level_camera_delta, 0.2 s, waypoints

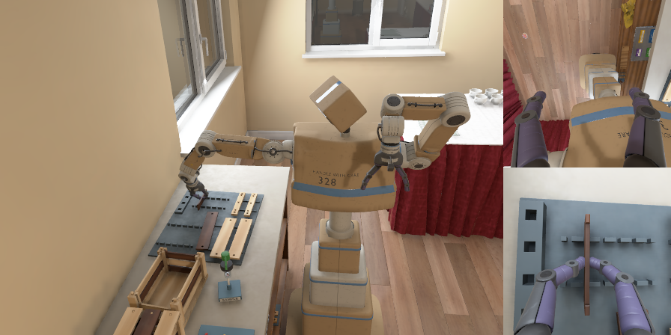R -333 1228 1817, 16 90 40, 97 -6 -24, 0, tips 0 -9 145, 0 8 145. L 419 832 1242, 0 100 0, -99 0 16, 126, tips 0 75 146, 0 -74 147. Base. Camera 1271, -3 50 86, 100 6 0

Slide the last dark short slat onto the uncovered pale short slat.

R500473500499499500499t500525484i500462473 L500500500500500500500 B499500500
